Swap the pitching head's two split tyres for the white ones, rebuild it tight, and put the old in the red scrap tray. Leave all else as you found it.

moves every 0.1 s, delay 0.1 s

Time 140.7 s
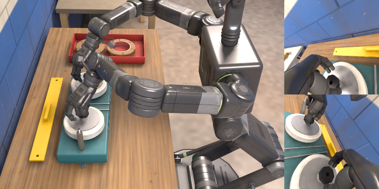C543 R450728521500600500429500429050t512512624i524577626m506577625r490540566l479539559e515677601 L453728464500600500571500571049t517487624i524423625m506423625r490460566l479461559e513661415

R500500529t502503500 L500499528t499498500
R474500538t500501500 L474500538
R464501522 L465500523
R473501499m499495499 L475500499
R502499473e489495483 L503499472e508496477
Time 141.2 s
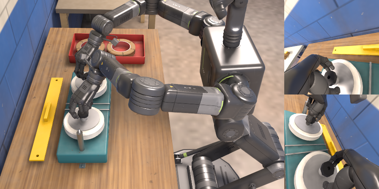C543 R446729529500600500429500429047t515516624i524578626m507578625r490540566l479539559e516679602 L448729472500600500570500571046t515484624i524423625m506422625r490460566l479461559e509663425

R528497462 L527498462
R538497478 L537498478
R529498501t506505500 L528498502
R499499529t502503500 L500500528t499498500
R474501537t500501500 L474500537
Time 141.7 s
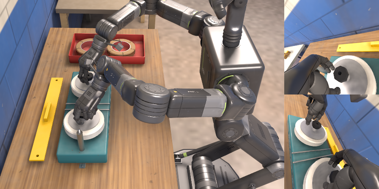C543 R455728522499600500429500429046t515516624i524577626m506577625r490540566l479539559e518677604 L458728465499600500570500571046t515484624i524423625m506423625r490460566l479461559e512661418

R464501522m499498500 L464501523e488508533
R473501499m499495499 L474500500e497503509
R502498473m500499500 L502499473e507497477
R528497463e495494491 L528498462e515493460
R538497478e504492505 L537498477
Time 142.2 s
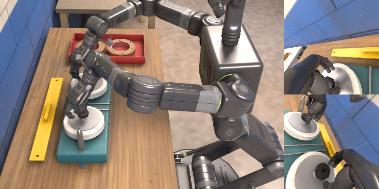C543 R446729525500600500429500430048t511514624i524577626m506577625r490540566l479539559e515677600 L448729468500600500571500571048t518486625i524423625m506423625r490460566l479461559e512661419

R529498501t506505500 L528499501
R499499528 L499499528
R474501537t501501500 L474500538500500499500
R464501522 L465500523
R473502499t499500500m499495499 L475500499
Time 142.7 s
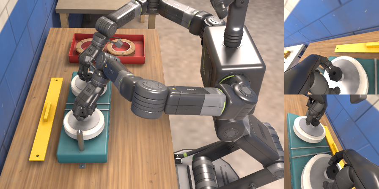C543 R449728528500600500429500429048t516517624i525580626m507579626r490540566l479539559e517678604 L451728471500600500570500572048t515484624i524421625m506419626r490460566l479461559e510663425

R502499473e489495483 L502498472e508496478
R528497462 L528498462e515490462
R538496478m500501500 L537497478
R529497501t506505500 L528498502
R499500529 L500500528
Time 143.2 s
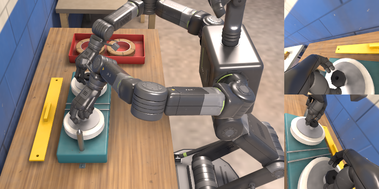C543 R454728520499600500429500429047t514515624i524577626m506577625r490540566l479539559e517676603 L456728463500600501570500571046t515485625i524423625m506423625r490460566l479461559e513660415

R474502538t501501500 L474501538
R464501522m499497500 L465501522
R473501499m499494499 L474500500
R502499472m500498500e489495483 L502498473e507496478
R528497462e495490491 L527497462e515490462
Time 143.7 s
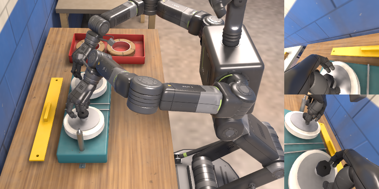C543 R444729528501600500429500430045t516517624i524577626m506577625r490540566l479539559e515678600 L446729471501600500570499571046t515484624i524423625m506423625r490460566l479461559e510663423

R538496478m500501500 L537498477
R530497499 L528499499
R503499515 L504500516
R482501516 L483500517
R480500509 L480500509
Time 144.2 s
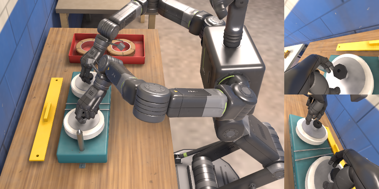C543 R454728523499600500429500429047t515516624i524577626m507579625r490540566l479539559e517676603 L456728466500600500570500571046t515484624i523422625m506423625r490460566l479461559e512661419

Rm500498500
Rm500499500
R503497499
L502498499
hold
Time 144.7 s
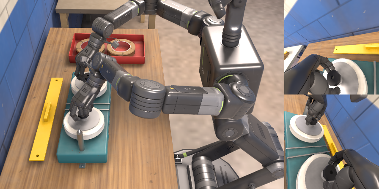C543 R450729525500600500429500429046t515516624i524577626m506577625r490540566l479539559e517677603 L452729468500600500570500571045t515484624i524423625m506423625r490460566l479461559e511662420

hold
R499500499 L499500500
L500500500
hold
hold
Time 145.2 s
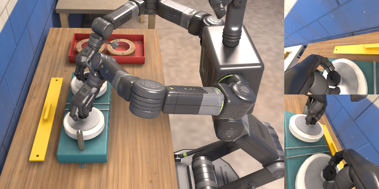C543 R449729525500600500429500430046t515516624i524577626m506577625r490540566l479539559e516677602 L451729468500600500570500571045t515484624i524423625m506423625r490460566l479461559e511662421

R489499503 L489500503
R482499504 L481500504
R498500489t499500500 L497500489e501499494
R523500474t499501500 L522499474e512492472
R536498481500499500500t501503500 L535498480499500501500
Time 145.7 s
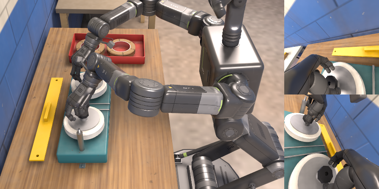C543 R448730523500600500429500430051t511511624i524577626m506577625r490540566l479539559e515677600 L450729466500600500571499571050t518488625i524423625m506423625r490460566l479461559e512662419

R530497500t505506500 L529499500
R501499527t502503500e512499517 L502499526t499497500
R475500537e505504508 L476499538t500499500
R464501522e494503492 L465499523
R473502499t500499500m499495499e487504482 L473500500
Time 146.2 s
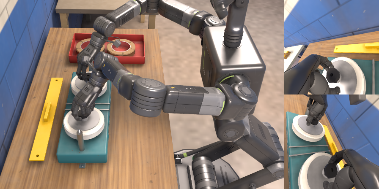C543 R447729529500600500430500429047t515517624i525579626m506578625r490540566l479539559e517677603 L449729472500600500570500571047t515483625i524422625m506420626r490460566l479461559e509663426

R502499474m500499500 L502498473
R528497463 L528498462
R538496478 L537497477e513492469
R530497498t505505500 L529499498t494496499e504494494
R504500515 L504499515t498498500
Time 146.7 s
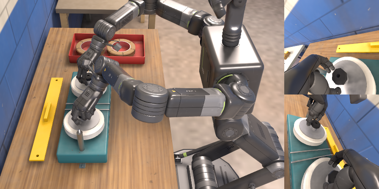C543 R455729520500600500430500429047t515515624i524577626m506577625r490540566l479539559e517675603 L457729464499600500571501571046t515484624i524423625m506423625r490460566l479461559e513661416

R483500516t500501500 L483500517
R480500510 L480500510
Rt500502500i500497500m500499500 Lt500497500i501500500m500503500
Rt500505500i500494500 Lt500495500i500499500m500505500
R503497498500501501500i500494500 L503497498501501501500t500495500m500505500
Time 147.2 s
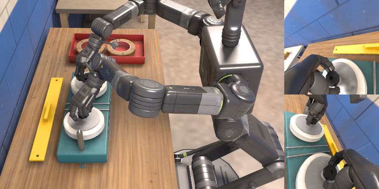C543 R450729525500600500430500429043t515518624i524574626m507577625r490540566l479539559e517677603 L451730468500600499571500571042t515481625i524422625m506426625r490460566l479461559e511662421

Rt500504500i500494500 Lt500495500m500505500
R500499499500500500500t500505499i499496499m500497499 L500499499500500500500t500493499i499504500m500503499
Rt502520495i499490497m499490497r500500497l500500498 Lt501479494i499511498m500510496r500499498l500500498
R501499499500502500500t503533489i498483495m499484495 L501499499500502500500t503466488i499517497m499516494r500500497
R501498499500516500500t504536487i498481494m499485495r500500497l500500497 L501499499500516500500t504463486i499515496m499518493r500500497l500500497
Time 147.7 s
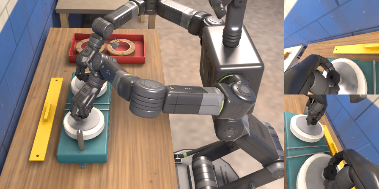C543 R450729525500600500429500430035t515522624i524571625m506573624r490540564l479540558e517677602 L452729468500600500571500570035t515478624i524427625m506428625r490460564l479460558e511662420

R501498499501531500500t503533489i498481495m500486496r500500497e497498495 L500498498500531500500t504463486i498516496m499520493r500500497e511498475
R501499499501543500500t504526492i498484496m500489497r500500497l501501498e493511491 L500498498500543500500i498517496r500500497l501499498
R500499500500552500500t507530491i497484496m499486496r500500497l501501498e487516482 L500498499501552500500t502463486r500500497l501499498
R500498501500551501500t510533489i496483495m499484495r500500497l500501498 L500498500501551501500r500500497l500499498
R500498502500535501500t512535487i496482494m499482494l500500498 L500498500501535501500
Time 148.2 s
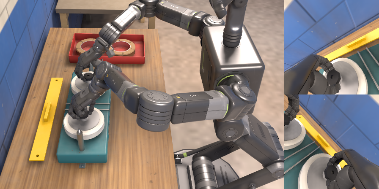C543 R450729524500600500401500490032t508524623i525568625m507574625r490540560l479541554e513680597 L452729467501600500600499510033t520477624i523427625m505430625r490460560l479459554e518663404

Rt514535487r500501497l500500498 L500498501500515501500t496463485m501516494r500499497l500500498
Rt516535487l500501498
Rt517535487 Lt495463485l500499498
hold
Rt517535487r499501499l500500499 Li499516496r499499499l500499499
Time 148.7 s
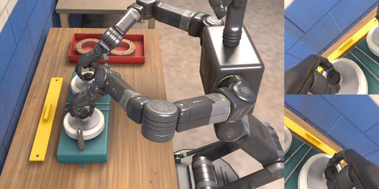C543 R450729524499600500400499502032t509524623i525568625m508574625r490541557l478542552e512680595 L452729468500600500600500496034t517478624i523428625m505430625r490459557l478458552e519664402

hold
hold
Rt517535486r500502499 Lm500518493r500498500
hold
R501498503500502500500
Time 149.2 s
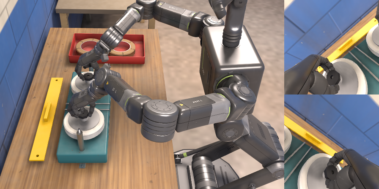C543 R450729524500600500400500502032t513524624i525569625m508574625r490543556l478542551e512679595 L452729468500600500600500496034t515478624i523428625m505429625r490457556l478458551e519664402

hold
hold
Rt514534486i495481494m497481493
hold
hold
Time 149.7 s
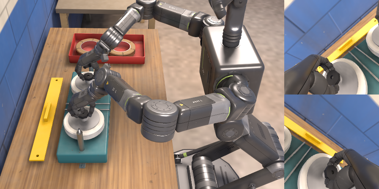C543 R450729524499600500400499502032t515525624i524569625m506574625r490543555l478541551e512679595 L452729468500600500600500496034t514478624i523428625m506429625r490457556l478458551e519664402

hold
hold
hold
hold
hold
hold
hold
Rt510533487m500482494
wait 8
Rt509533487
hold
hold
hold
hold
hold
hold
R501499503500519499500t508533487m499482493 L501498500500517500500e506500493
R501499503500536499500e493498486 L501498500500534500500e509501485
